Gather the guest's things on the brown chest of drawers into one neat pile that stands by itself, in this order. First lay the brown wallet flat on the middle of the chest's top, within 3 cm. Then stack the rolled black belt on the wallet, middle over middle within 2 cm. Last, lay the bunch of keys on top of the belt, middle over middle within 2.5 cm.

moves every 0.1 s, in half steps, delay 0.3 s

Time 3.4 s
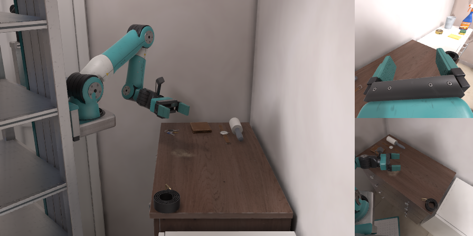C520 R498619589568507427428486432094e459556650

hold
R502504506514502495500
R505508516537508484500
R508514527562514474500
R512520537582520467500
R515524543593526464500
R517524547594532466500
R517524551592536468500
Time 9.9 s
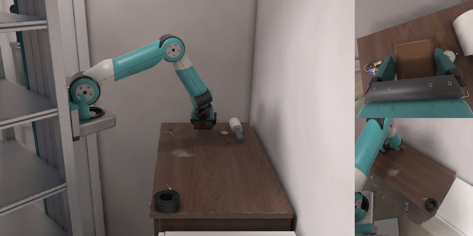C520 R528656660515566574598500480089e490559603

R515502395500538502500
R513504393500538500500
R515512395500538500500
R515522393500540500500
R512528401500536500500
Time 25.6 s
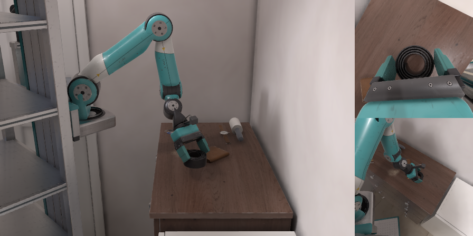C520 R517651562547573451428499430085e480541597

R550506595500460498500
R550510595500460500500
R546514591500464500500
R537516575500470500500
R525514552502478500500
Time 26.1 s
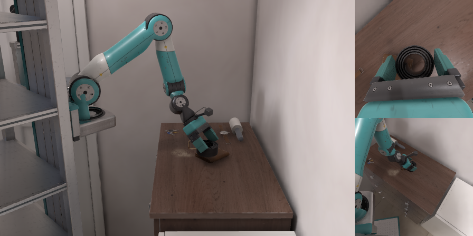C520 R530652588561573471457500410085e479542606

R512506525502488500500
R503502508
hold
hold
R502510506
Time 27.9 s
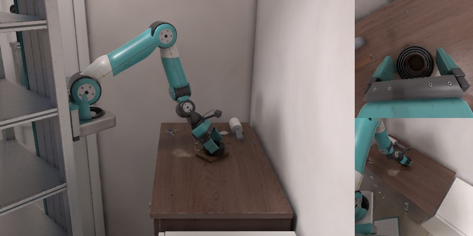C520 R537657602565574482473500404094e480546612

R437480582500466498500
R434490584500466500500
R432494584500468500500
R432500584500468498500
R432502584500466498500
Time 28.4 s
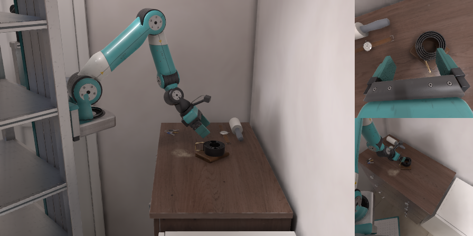C520 R523648620568573499498500400094e469537619

R432502584500466500500
R432502584500466500500
R430508586502466500500
R431514584502468500500
R435522578500468500500
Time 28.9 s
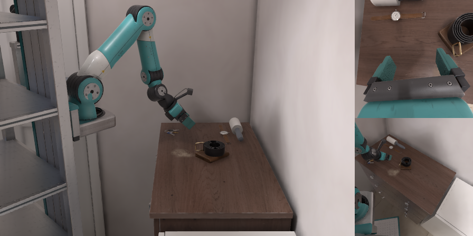C520 R506648642566572519528500404094e459536632

R437528576500468498500
R450528559500474500500
R467524540500482500500
R485514519
hold
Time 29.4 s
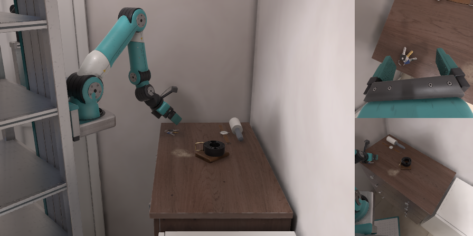C520 R489653663558572538555500416094e450541644

hold
hold
R508518505500500500494
R517538509500502500500
R523550512
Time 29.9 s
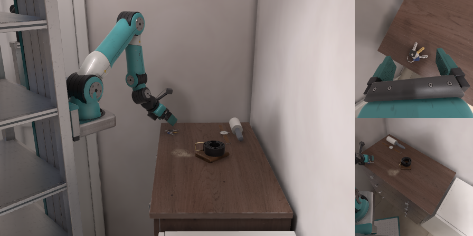C520 R486655667556572541559500419094e450543646

R519550509502504500500
R514544507
R506534502
R502520500
R500508500
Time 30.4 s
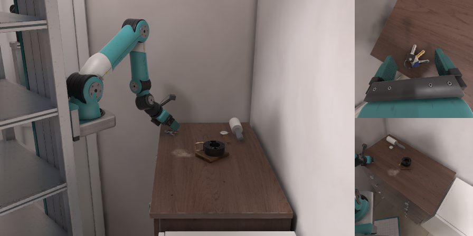C520 R490666669557572540557500418088e455554651

R500502500
hold
hold
R500502500500500500477
hold
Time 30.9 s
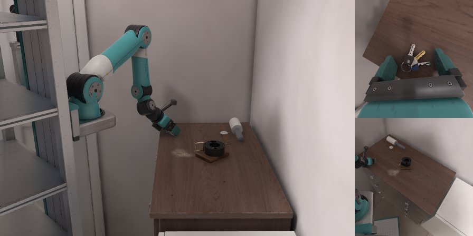C520 R491669669557571540557500418088e456557652

hold
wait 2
R500502500500500502496
hold
hold
R504476494500504500505
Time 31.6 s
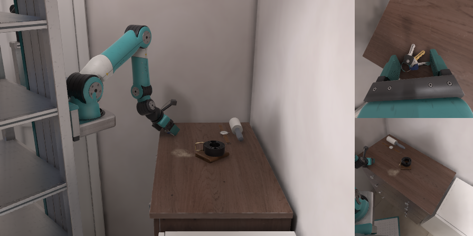C520 R491669669557571540557500418069e456557652

R509450485500512500500
R522426465500520500500
R537422448500526500500
R549432427500528500500
R556452415500530500500
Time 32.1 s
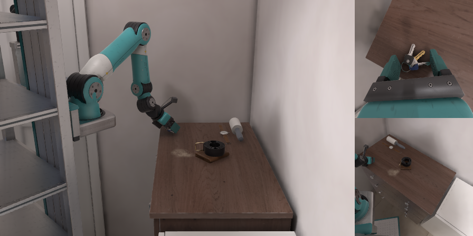C520 R492663667559572537553500415069e454548648

R562470408498530500500
R564484408498530500500
R564494404500530500500
R562498404500530498500
R562500402500530498500
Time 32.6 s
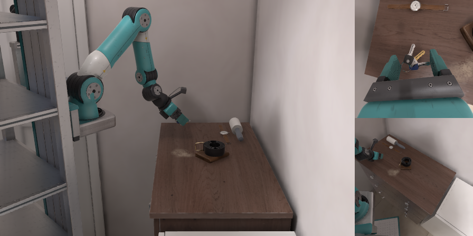C520 R506649646566572520529500404069e460537632

R562502404500528500500
R564504402500528500500
R560506410500528500500
R547508427498524500500
R534506446498518500500
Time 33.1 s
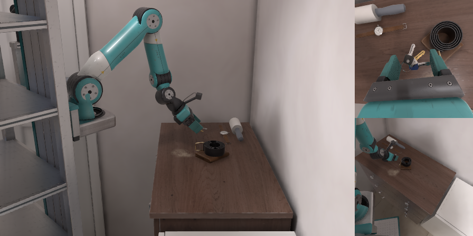C520 R523649620570572502502501400069e472538616

R516502473
R505502490
hold
hold
R504510496
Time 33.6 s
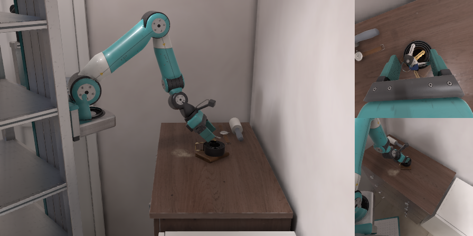C520 R532650605569572490486500401069e477540610

R507522490
R507526490
R502520494500500500513
hold
R500504500
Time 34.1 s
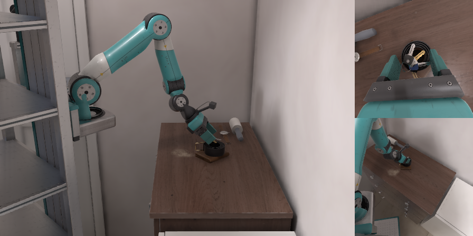C520 R533654604569572490487500401069e479544609

R500500500
hold
hold
hold
R498476502500500500512
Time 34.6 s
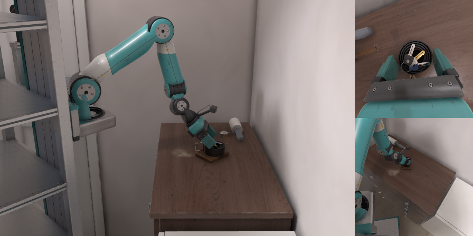C520 R533656603569572490487500401082e480545609

R492450501
R474426504
R456416505
R441410508
R441418506
R453436507
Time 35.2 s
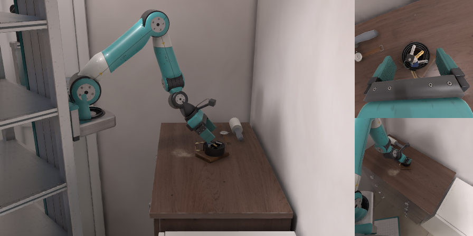C520 R529644604569572490487500401094e470532608

R466454504
R482478503
hold
hold
hold
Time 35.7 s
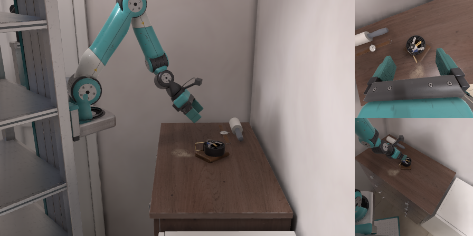C520 R517627605569572490487500401094e454520605

hold
hold
hold
hold
R500498500
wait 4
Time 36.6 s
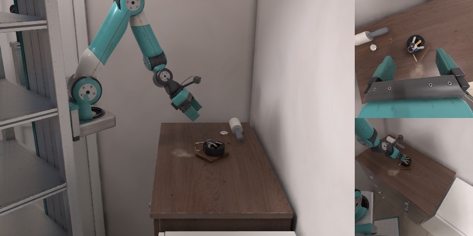C520 R517627605569572490487500401094e454520605

hold
hold
hold
hold
hold
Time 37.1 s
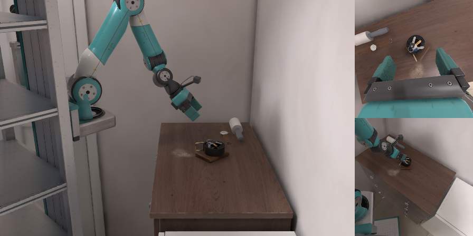C520 R517627605569572490487500401094e454520605

done
